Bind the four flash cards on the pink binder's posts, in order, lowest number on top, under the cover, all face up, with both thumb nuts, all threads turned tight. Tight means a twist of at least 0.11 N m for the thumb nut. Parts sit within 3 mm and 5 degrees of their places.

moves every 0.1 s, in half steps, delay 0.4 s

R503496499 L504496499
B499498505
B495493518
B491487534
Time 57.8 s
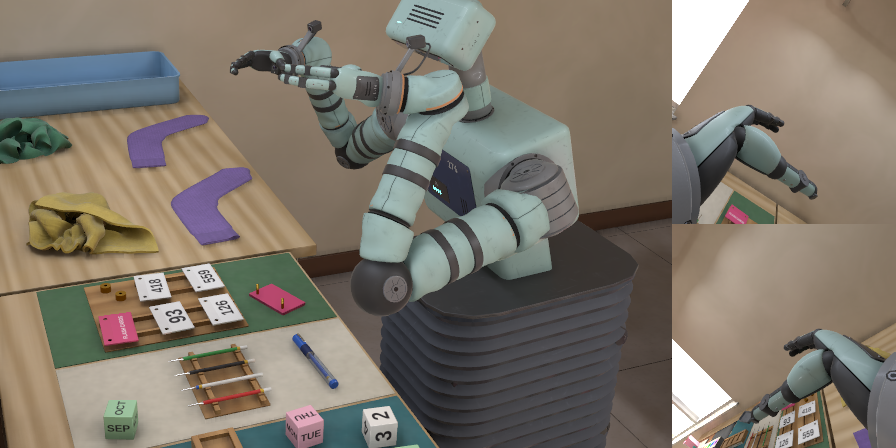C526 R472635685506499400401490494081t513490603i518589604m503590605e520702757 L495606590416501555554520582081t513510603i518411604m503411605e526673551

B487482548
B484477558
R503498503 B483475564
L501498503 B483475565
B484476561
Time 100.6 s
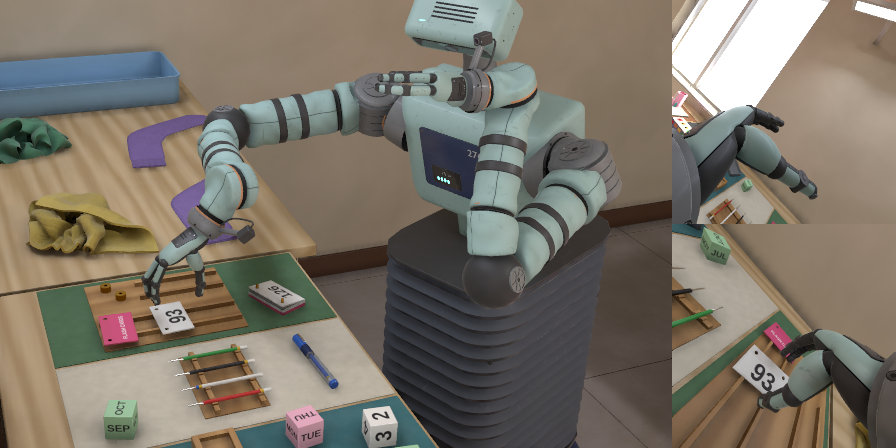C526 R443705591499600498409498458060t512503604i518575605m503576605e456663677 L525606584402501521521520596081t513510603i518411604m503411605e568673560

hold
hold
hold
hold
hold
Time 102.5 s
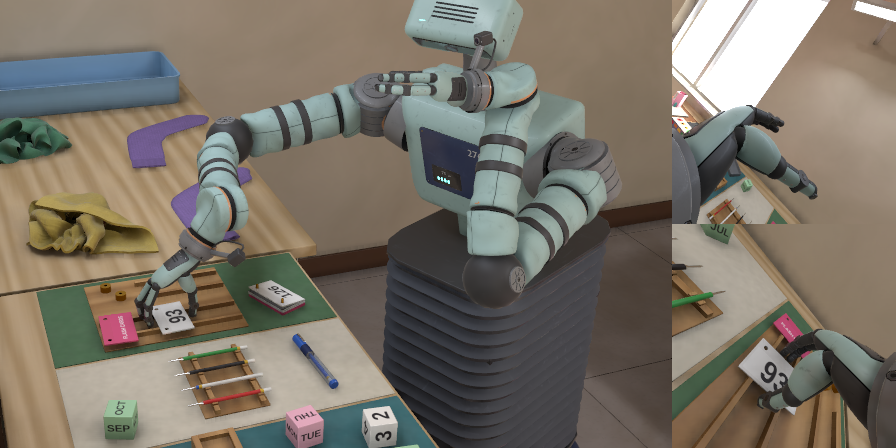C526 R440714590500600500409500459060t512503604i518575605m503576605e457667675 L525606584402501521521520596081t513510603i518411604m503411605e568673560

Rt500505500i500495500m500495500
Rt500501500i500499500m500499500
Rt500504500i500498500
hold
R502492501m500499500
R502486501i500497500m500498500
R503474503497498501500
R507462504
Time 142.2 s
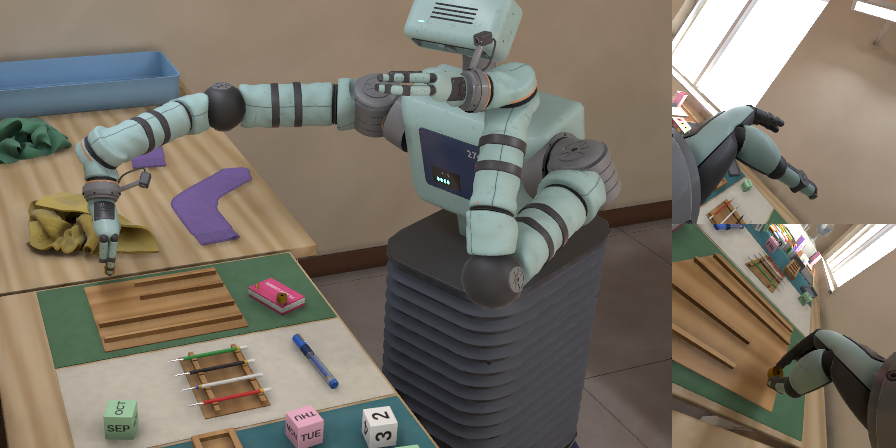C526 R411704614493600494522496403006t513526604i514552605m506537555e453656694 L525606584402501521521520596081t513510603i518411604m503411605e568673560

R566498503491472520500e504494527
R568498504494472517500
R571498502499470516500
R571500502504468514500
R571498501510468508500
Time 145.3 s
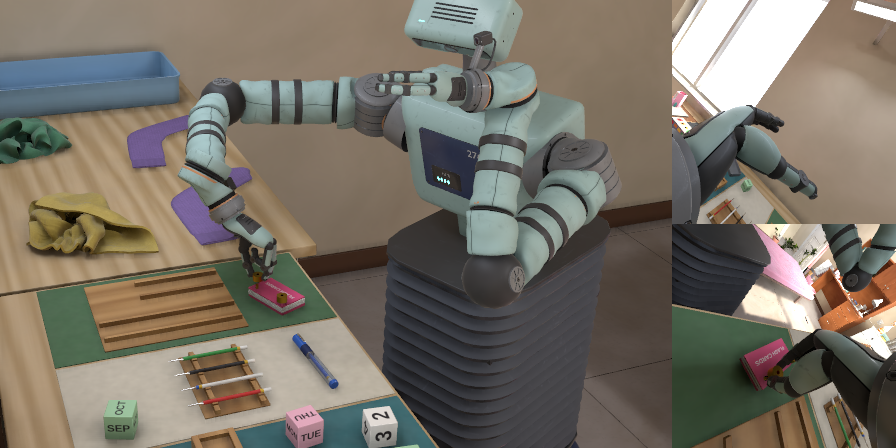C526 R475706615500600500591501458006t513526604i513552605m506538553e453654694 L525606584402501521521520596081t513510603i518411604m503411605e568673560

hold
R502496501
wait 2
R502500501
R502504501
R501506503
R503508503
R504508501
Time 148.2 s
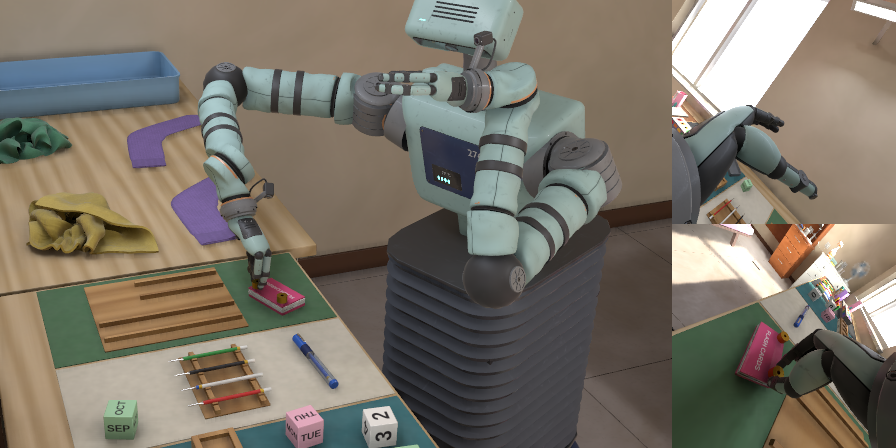C526 R475710615500600500546500411006t513526604i513552605m506538553e453650705 L525606584402501521521520596081t513510603i518411604m503411605e568673560

Lt549442483i503476485m500477493
Lt532425466i504474480m500471487
Lt497430462m500478487
Li502492491m500489492
Lt487484491i500498498m500493493
Lt493497501i500504504m500502502
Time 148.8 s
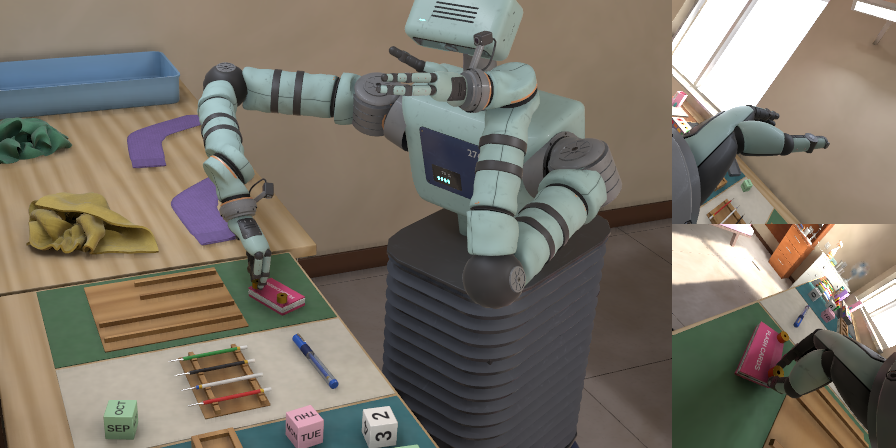C526 R475710615500600500546500411006t513526604i513552605m506538553e453650705 L525606584402501521521520596067t560471596i520392594m503392601e568673560

Lt495506508i501512511m500542517
Lt489511512i502515513m501583501
Lt481515512i502518512m501581464
Lt481512507m501548451
Lt487506502i500510505
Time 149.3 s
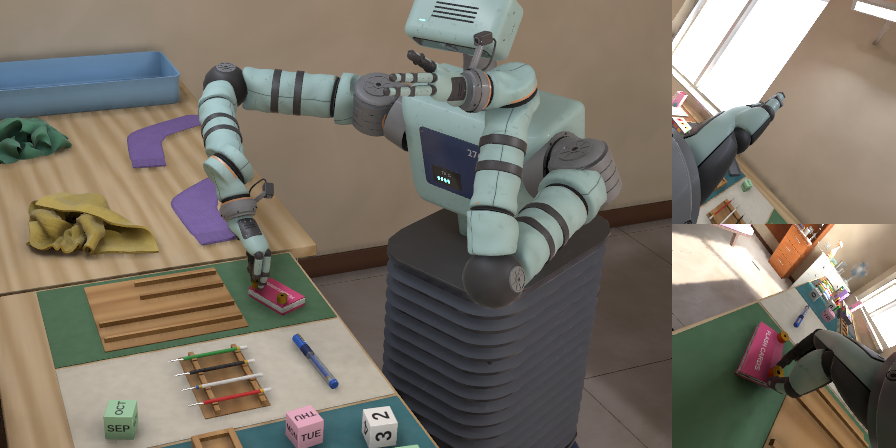C526 R475710615500600500546500411006t513526604i513552605m506538553e453650705 L525606584402501521521520596025t551417566i522383585m503377592e568673560

Li500507503
Lt499503501m500500494
Lt500503501m500499495
L497502509495502496500
L479514527482506485500t500501500e506498494
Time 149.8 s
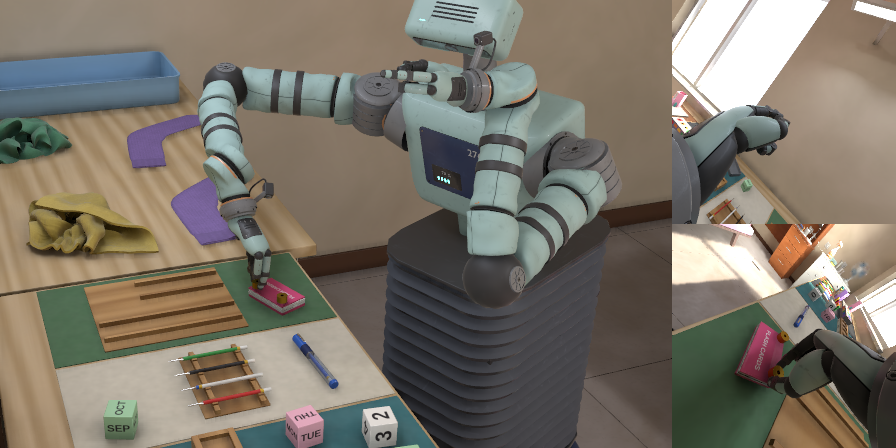C526 R475710615500600500546500411006t513526604i513552605m506538553e453650705 L525606584402501521521520596000t528432579i524404600m505467559e568673560

L458532549465510473500e508492490
L441556569447516461500e508490490
L429586582434522451500e510486489
L426620583424526443500e515484486
L436650573418530437500e518484485
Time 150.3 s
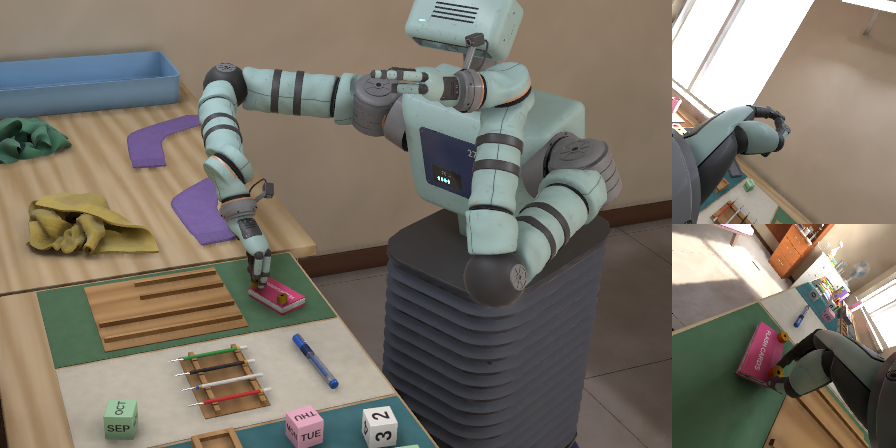C526 R475710615500600500546500411006t513526604i513552605m506538553e453650705 L522609588403511523525527593000t528435580i524408602m505466554e568673559

L452670556417534432500e520482485
L472682535421536432500e522484484
L489678513430536437500e523484482
L506660494440534444500e522486484
L518636485453530453500e520488485
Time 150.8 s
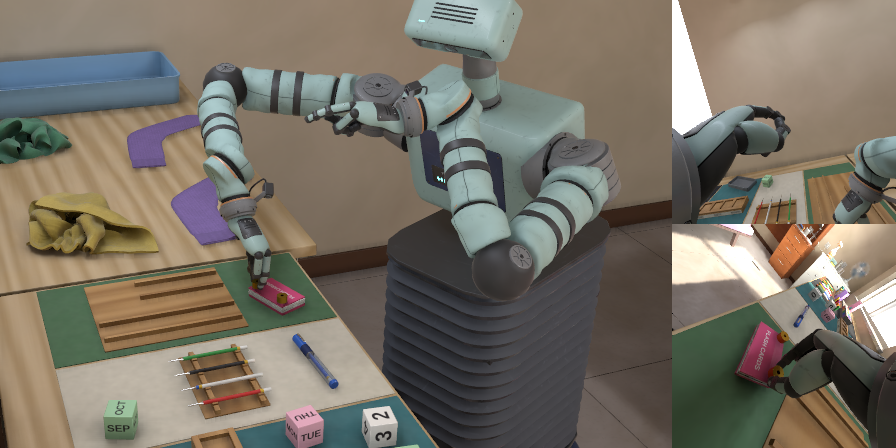C526 R475710615500600500546500411006t513526604i513552605m506538553e453650705 L504643609429569514565557551000t528435579i524408602m505466553e570668556

L520600484468522464500e516490490
L517560487480514477500e510494495
L511522493491506489500
hold
hold
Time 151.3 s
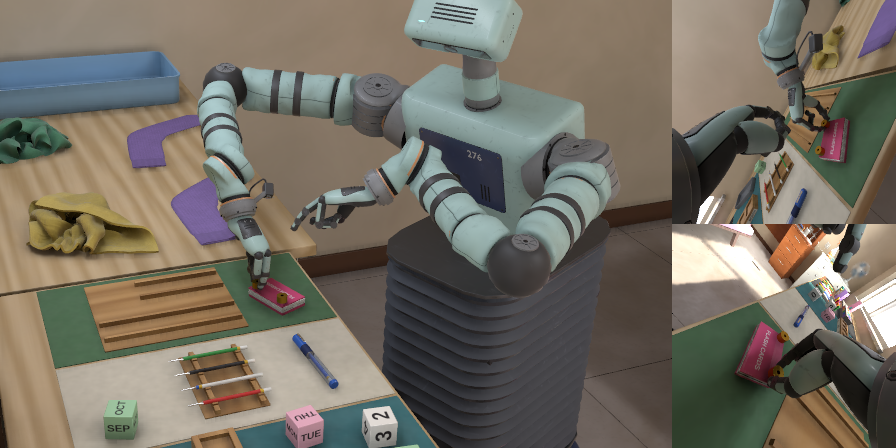C526 R475710615500600500546500411006t513526604i513552605m506538553e453650705 L504688608471593479596530499000t528435580i524408602m505466553e575664553

hold
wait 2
L504494501
hold
L504496501
hold
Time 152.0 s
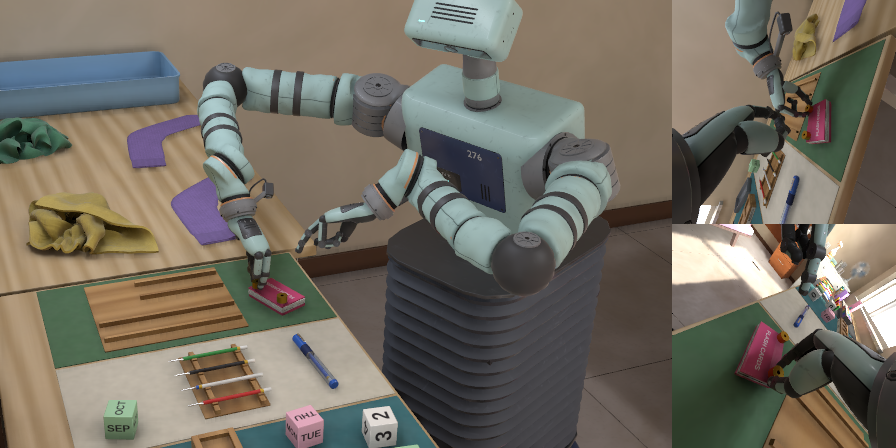C526 R475710615500600500546500411006t513526604i513552605m506538553e453650705 L506693606477594475597522493000t528435579i524408602m505466553e576663552

hold
Rt501506498i500494498 L499506504
Rt500502500i500498500 L496516507
Rt500499500i500501500 L491528509
Rt500499500i500501500 L486540510
Rt500498500i500502500 L483554513
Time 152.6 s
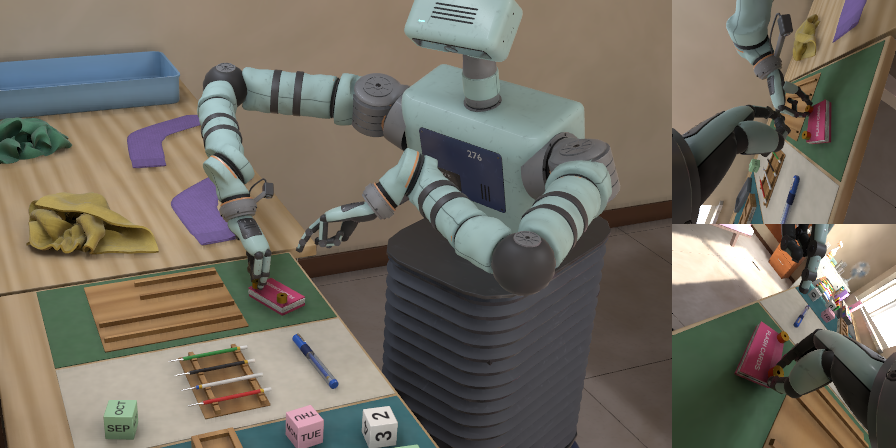C526 R475710615500600500546500411006t513526604i513552605m506538553e453650705 L506693607477594475597522493000t528435579i524408602m505466553e576662552

L482560515
R503498499500490500500 L487550513
R503498499500478500500i500501500m500499502 L496534507
R502498501500474500500m500500505 L499520504
R504498499500474500500m500500505 L501514503
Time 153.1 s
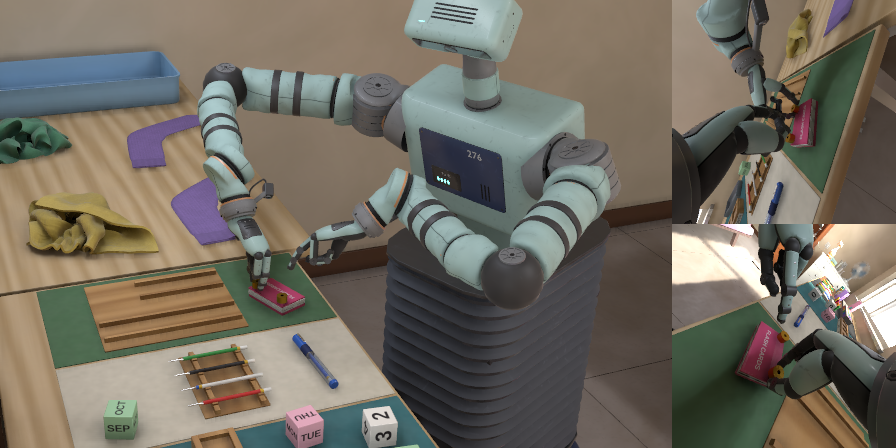C526 R475710615500600500546500411010t512524604i513554605m506538553e453650705 L502705609477594475597522493000t528435579i524408602m505466553e574670555

R504498499499474502500 L502508501
R502498501499478502500m500500502 L503506499
R502498501500486500500m500500502 L504506499
L504508501
Rm499500502 L502512501
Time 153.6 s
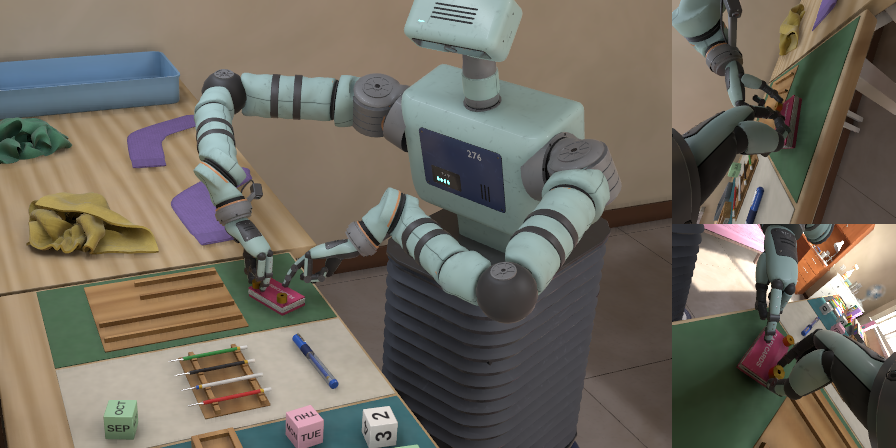C526 R475710615500600500564500423011t512523604i513556606m506537558e452653703 L500713611477594475597522493000t528435579i524408602m505466553e573678558

L502514501e502502501
Rm500500502 L503518499i501502501
L501520498i502505502
Li502507504
Li502509504
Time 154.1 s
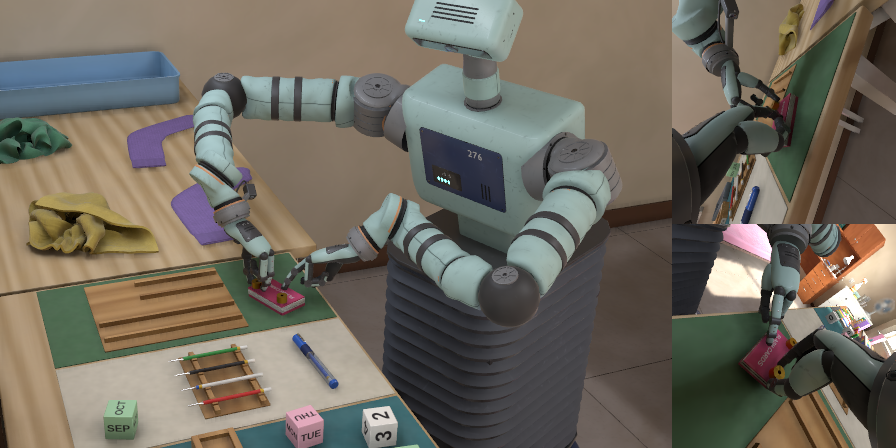C526 R475710615500600500570500429011t512523604i513556606m506537560e452654701 L500715611476594475597523493000t528435579i523405600m505466553e574680558

Li502511505
Li503508504
Rt501500500 Li503509504
Li504510504
R498498499 Li504512505
Li504513505
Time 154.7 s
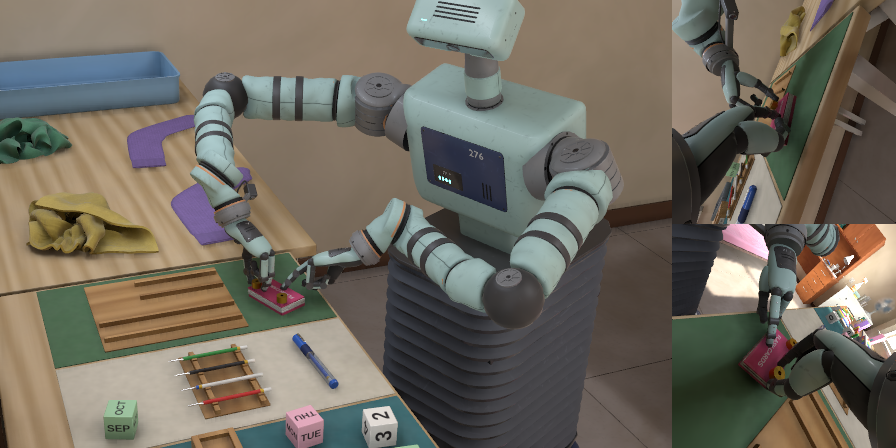C526 R475710615500600500570500429011t512522604i513556606m506537562e452654701 L500716611473593476596526493000t528435579i522401599m505466553e575681557

R498498499 Li504513505
L498514499i504515505
Li505515505
Li505516505
R504498506 Li505517505
R513498517 Li505518505
R509498524 Li504519505
R492498525
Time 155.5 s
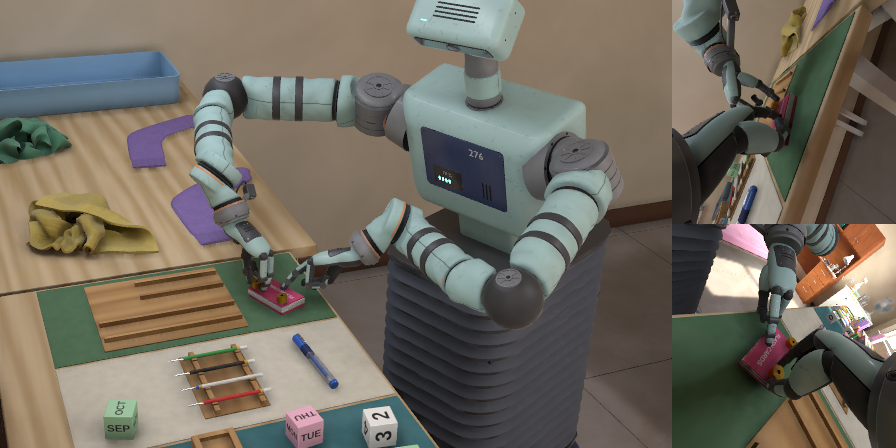C526 R474710615500600500570500429012t513522605i513556606m506537562e452654701 L500716611473593476596526493000t528435579i523402600m505466553e575681557

R483498513
R484498497 Li504520506
R486498485
R478498482i499499499 Li504521506
R471498486 Li504522506
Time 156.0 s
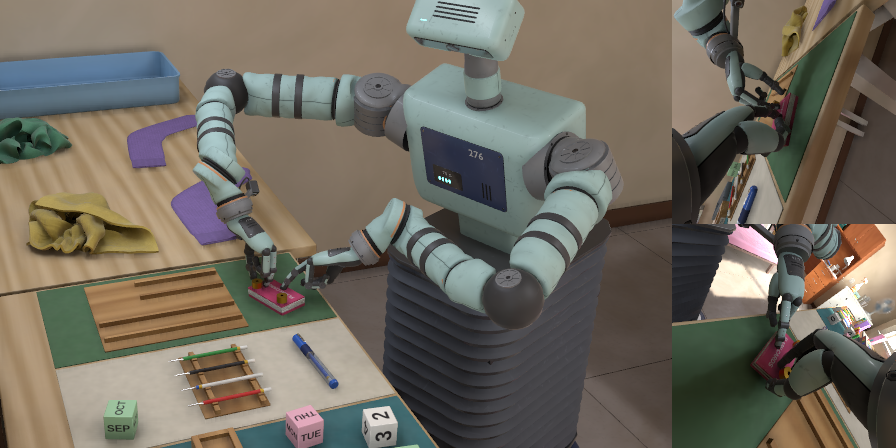C526 R475710619500600500570500429012t513522605i513556606m506537562e453653705 L500716611473593476596527493000t528435579i524403599m505466553e575681558

R468500494i499492498 Li503523506
R487500487i500489498 Li502524506
R527498465i501490499e500498456 Li502524506
R542496463i500497500 Li502525506
R528498490i500501501 Li502525506
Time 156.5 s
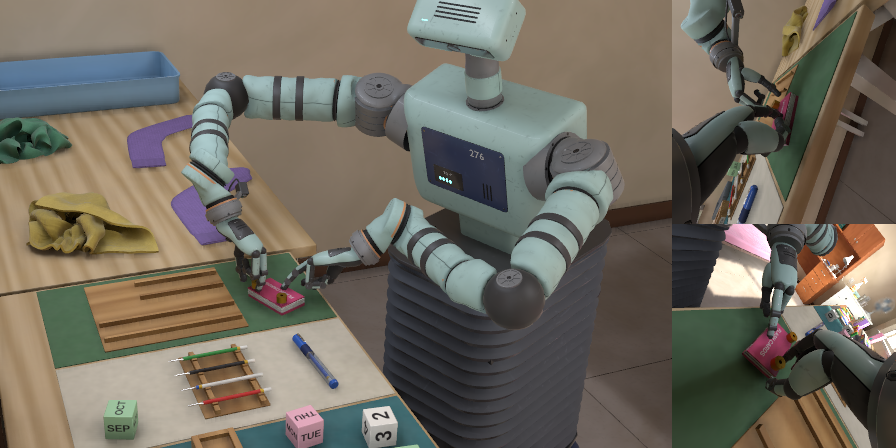C526 R470710616500600500570500429015t513522604i512563606m506537562e453655703 L500716611473593476596527494000t528435579i525403600m505466553e575681558

R517498512500500500500i500503501
R517498518t502502500 Li501526506
R525498515t505503500i500501500 Li501527506
R531498508t508506500 Li501527506
R514498515t510511499 Li501527505
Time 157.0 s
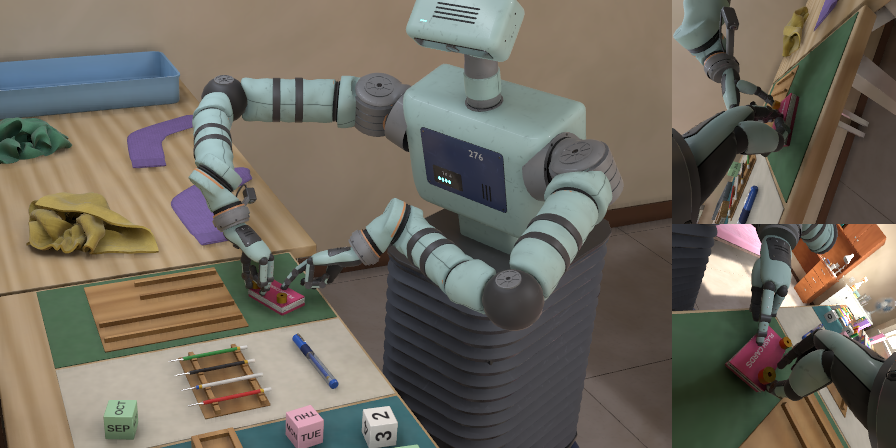C526 R475711611499600500570500429013t510521605i513555605m506537562e452654697 L500716611472593476596527494000t528435579i525405601m505466553e575681557

R475498536t508516498 Li501527505
R459498535t503509498
R472498510t498501500
R483500488t497497501
R480500483
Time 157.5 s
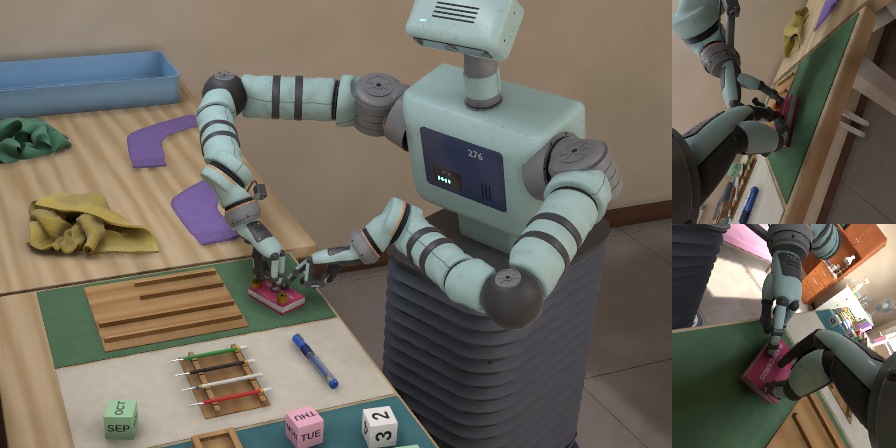C526 R479710616499600500570500429013t514521605i513556605m506537562e452653700 L500716611472593476596527494000t528435579i525406601m505466553e575681557

R473500487i499494499 Li501528505
R468500494t499499500i499491498
R488500485i500488498
R527500465i501489498 L503520499498500487500i500528505
R542498463i501496500 L503520499i500529505
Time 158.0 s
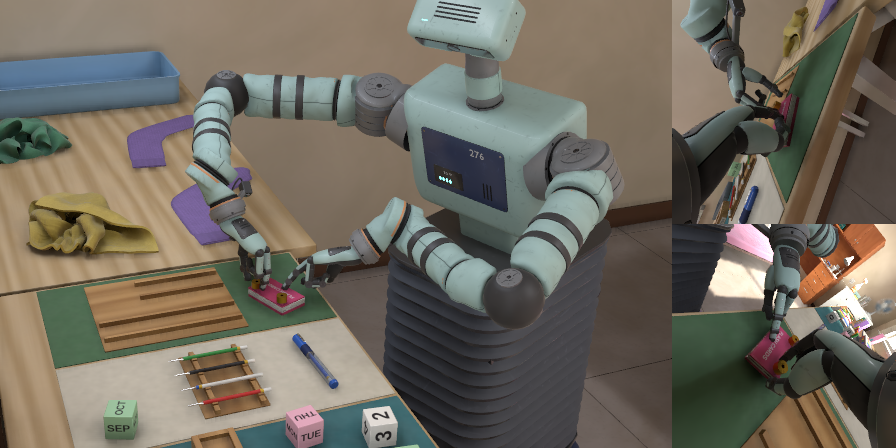C526 R472710617500600500570500429015t514523605i513564606m506537562e453654703 L500716611472593476596527494000t528435579i525406601m505466553e575681558

R529496489i500502501
R517498512
R517498518e500490513
R525498515t505502500 Li499529504
R532498506t509505500i500501500
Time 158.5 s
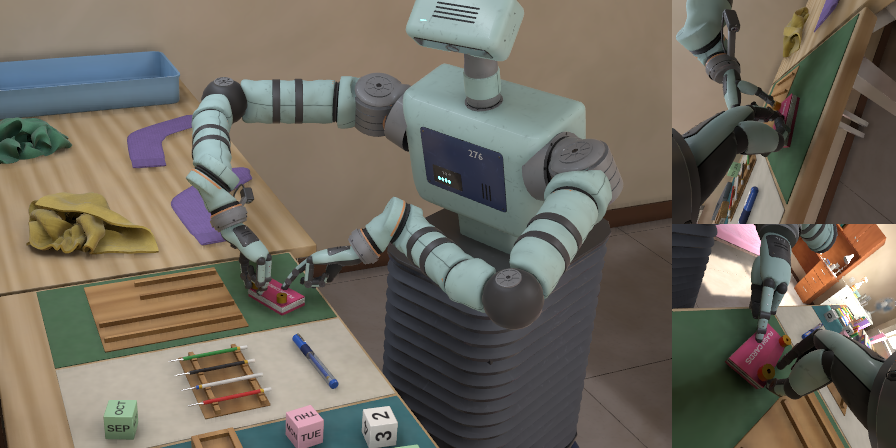C526 R474711611500600500570500429011t512521605i513553605m506537562e452655697 L500715611472593476596527494000t528435579i525406602m505466553e575681557

R514498515t511510499
R475498536t509516499
R460500533
R472498508t499501500
R485500489t497498500
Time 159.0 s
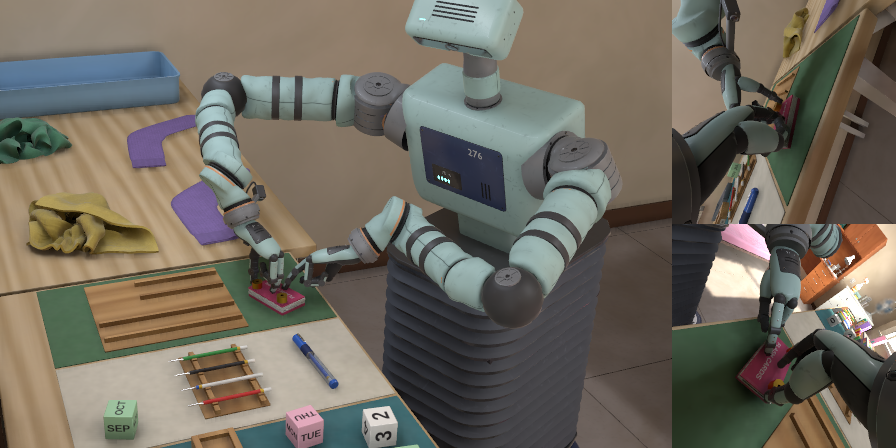C526 R479710614500600500570500429021t511513605i513556605m506537562e452653699 L500715611472593476596527493000t528435579i524408602m505466553e575681557

R480500483i499497499 Li500529504
R473500487t498498500i499494499
R468500494i499490498
R488500485i500488498 Li499530504
R527498463i501489498
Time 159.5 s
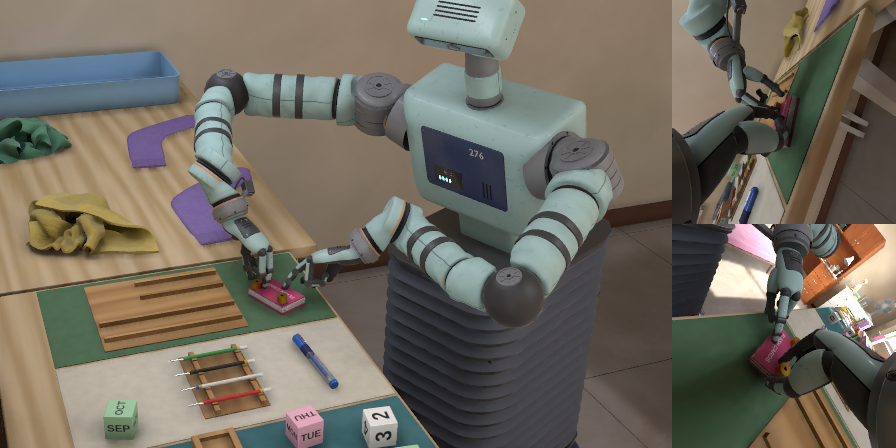C526 R473710618500600500571500429013t514524604i514562606m506537562e453653704 L500715611472593476596527494000t528435579i524407602m505466553e575681558

R542498463i500497499
R528498490i500502501
R517498512i500504501
R518498516e499490508
R525498513t505502500
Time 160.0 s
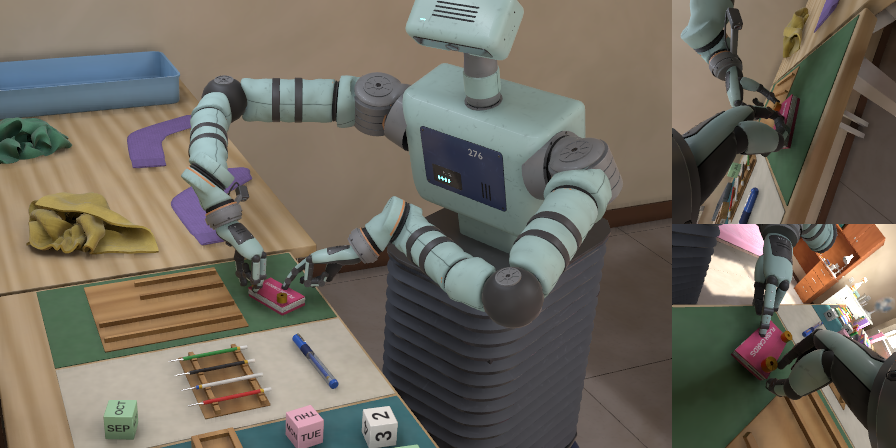C526 R473710611500600500570500429010t513523604i513552604m506537562e452655699 L500715611472593476596527493000t528435579i524408602m505466553e575681557

R532498506t508505500
R512498515t510510500
R476498534t508515499
R461498534t504510498
R473500510t499502499
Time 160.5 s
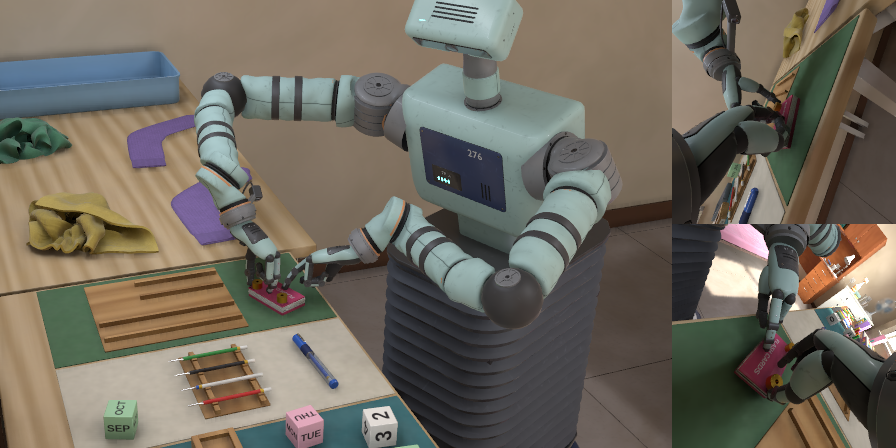C526 R478711614499600500570501429021t507513605i513556605m506537562e452653699 L500715611472593476596527493000t528435579i524408602m505466553e575681557

R483500488t497498500
R479500480
R473500485i499494499
R470500494i499490499 Li499530505
R489500488t499499500i500488498
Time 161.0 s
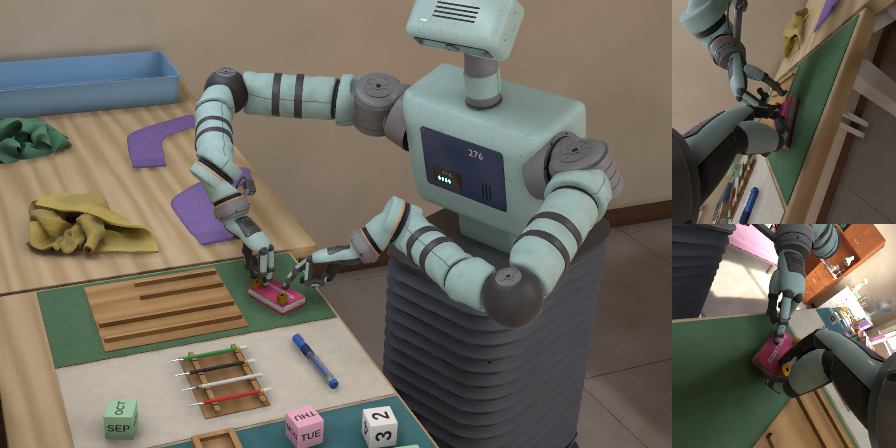C526 R474710619500600500570500429010t515525604i514559606m506537562e453653705 L500715611472593476596527494000t528435579i524408602m505466553e575681557

R527500463i501489498
R539498458
R523498476i500502500
Ri500504501
hold
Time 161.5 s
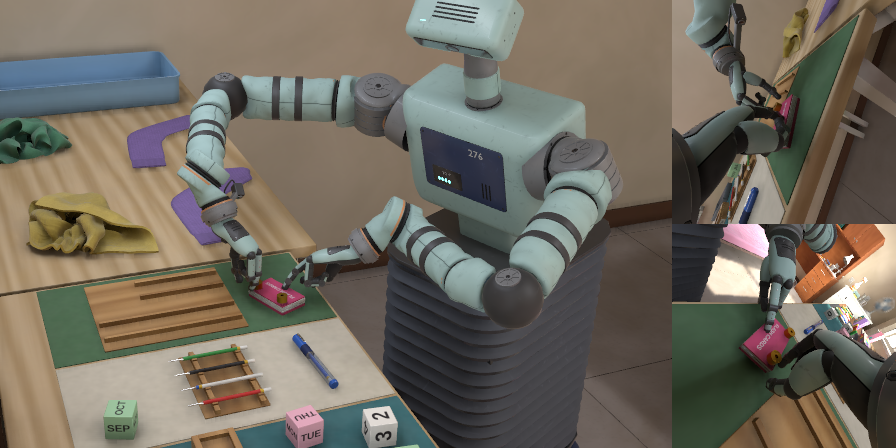C526 R470711614500600500570500429010t513523604i513554605m506537562e452654701 L500715611472593476596527493000t528435579i524408602m505466553e575681557

hold
R504498508 Li500529504
R510498516
R515498518
R520498515t504500501e499492508
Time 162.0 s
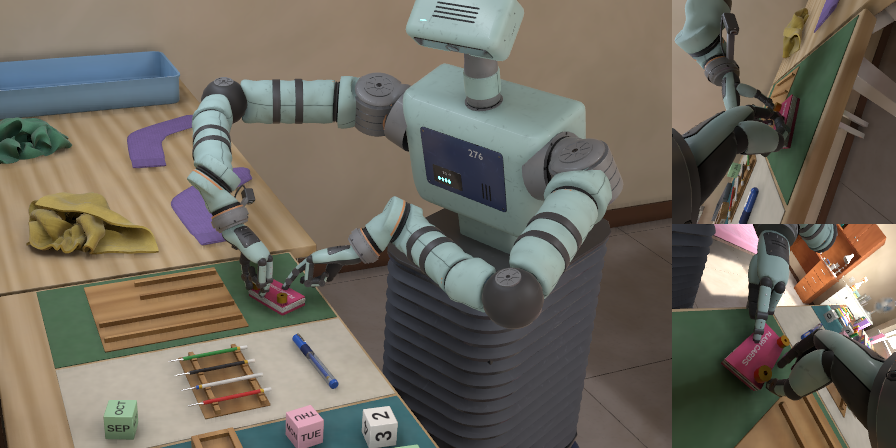C526 R474711610500600500570500429011t513523604i513555605m506537562e452655696 L500715611472593476596527493000t528435579i524408602m505466553e575681557

R526500511t508501501e500492500
R527498509t512505500 Li500529503
R498498527t514511500
R465498541t510515498
R465498524t501506499
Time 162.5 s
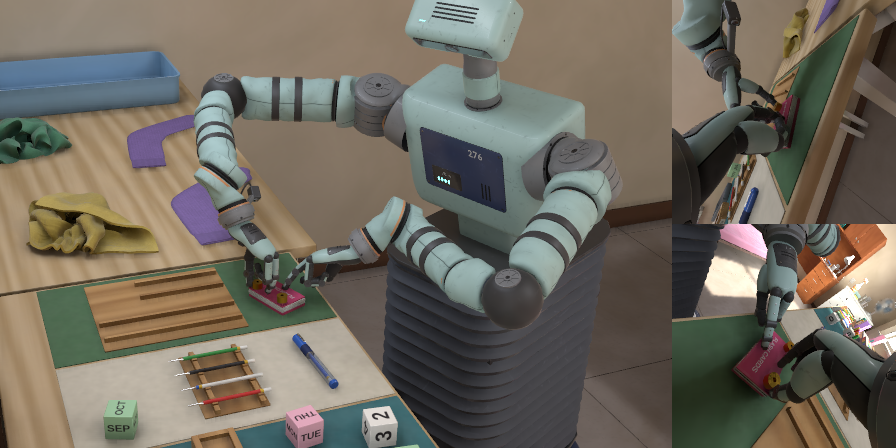C526 R477710613499600500570500429018t504516604i513556605m506537562e452654699 L500715611472593476596527493000t528435579i524408602m505466553e575681557

R480500496t497500500
R483500482t495498501
R475500481t497498500
R468500487i499492499 Li499529504
R475500494i499489499
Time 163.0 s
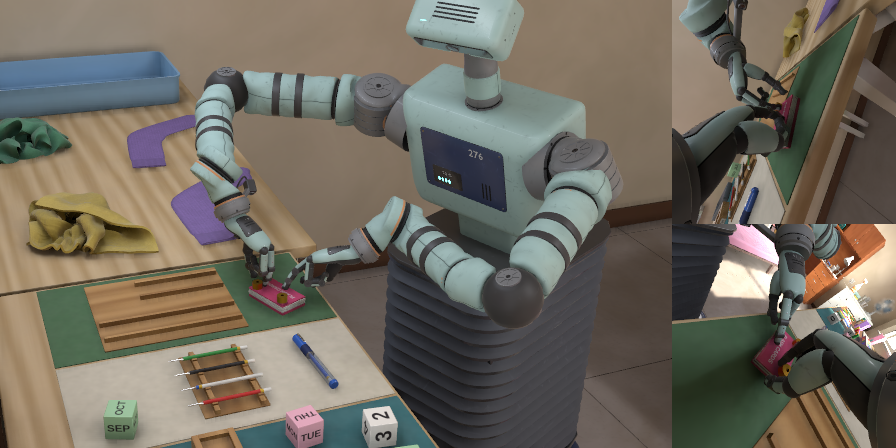C526 R474710619500600500570500429011t517525604i514559606m506537562e453653705 L500715611472593476596527494000t528435579i524408602m505466553e575681557

R509500478i500488498
R541498459
R539498473i500500499
R521498501i500503500 Li500529504
R514498515i500504501
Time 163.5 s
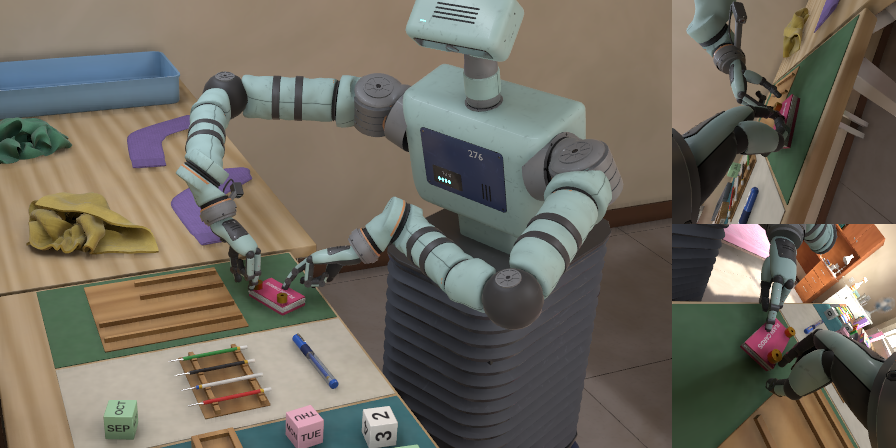C526 R469711615500600500570500429011t513523604i512556606m506537562e452654702 L500715611472593476596527493000t528435579i524408602m505466553e575681557

R520498515
R528498509t506503500e500492500
R527500509t509507500
R496500524t510513500 Li500529504
R464498539t507515499
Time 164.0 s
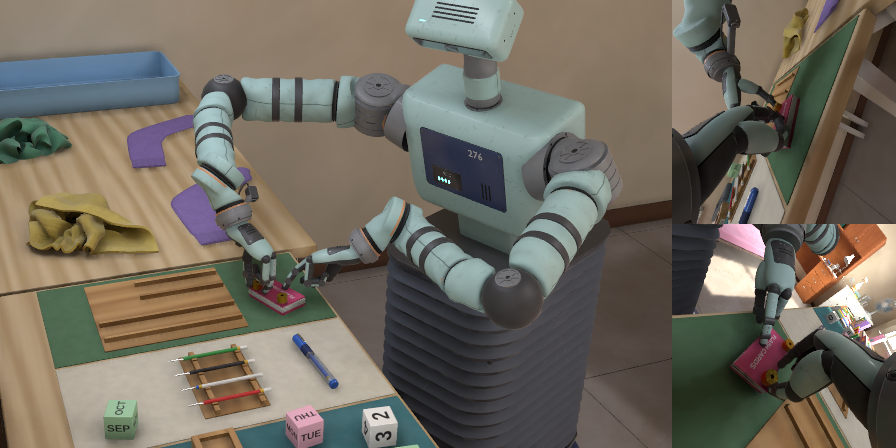C526 R476710613499600500570500429015t507519604i513555605m506537562e452654698 L500715611472593476596527493000t528435579i524408602m505466553e575681557

R465498524t501506499 Li499529505
R480500497t498500500
R482500484t497497500
R477500482i499495499 Li500529504
R470500490i499492499 Li500528505
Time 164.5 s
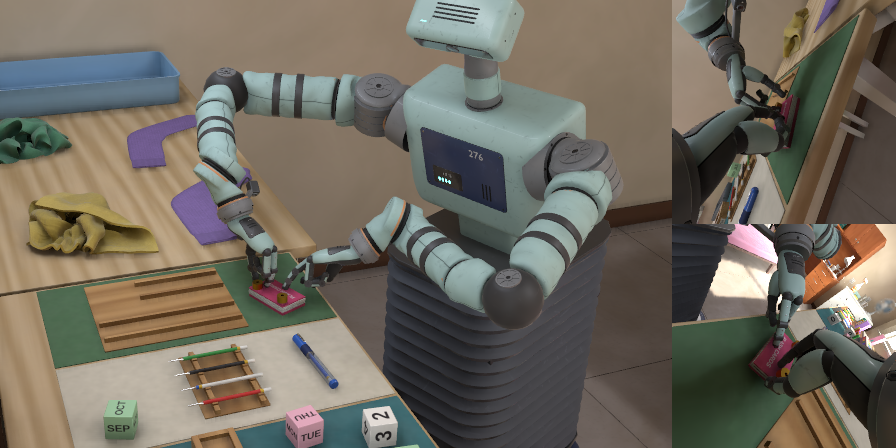C526 R475710619500600500570500429010t516525605i513557606m506537562e453652704 L500715611472593476596527493000t528435579i524408602m505466553e575681557

R475500494t499499500i499489498
R508500475i500488498
R539498458i501492498
R536498474i500501500 Li500528504
R520498503
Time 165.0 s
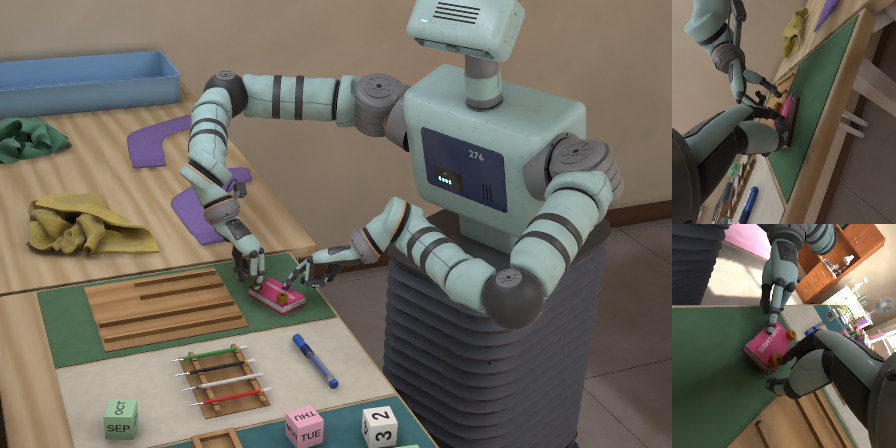C526 R469710616500600500570500429014t513523604i512561606m506537562e452654702 L500715611472593476596527493000t528435579i525407602m505466553e575681557

R516498516i500504501 Li500527504
R522498516e500492506
R527498509t506503500e500492500 Li500527503
R525498506t510507500
R498500518t511512499
